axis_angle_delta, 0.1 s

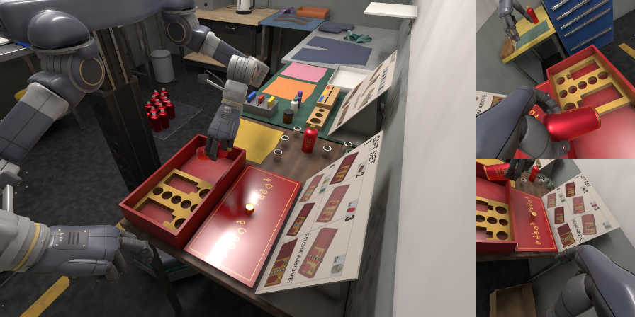R 425 -479 202, 0 0 -100, 65 76 0, 96, tips 15 -12 123, 23 106 124, 6 106 125, -10 40 66, -21 39 60. L 387 -70 157, -12 4 -99, -14 99 6, 44, tips 15 -17 124, 24 -75 125, 7 -76 125, -10 -43 55, -22 -42 50. Base. Camera 715 -550 631, -35 66 -66, 88 47 0

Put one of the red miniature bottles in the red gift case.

right position: 0.0 0.0 0.0; thumb: 0.0 0.0 0.0; index: 0.0 0.0 0.0; ring: 0.0 0.0 0.0; little: 0.0 0.0 0.0
left position: -2.8 -2.8 -1.0; rotation: -0.32 0.91 -0.26 9.4; gripper: 2.9; thumb: 0.3 -3.7 -1.1; index: -0.2 1.9 -0.5; middle: -0.1 1.9 -0.6; ring: 0.0 0.0 0.0; little: 0.0 0.0 0.0
base: 0.0 0.0 0.0
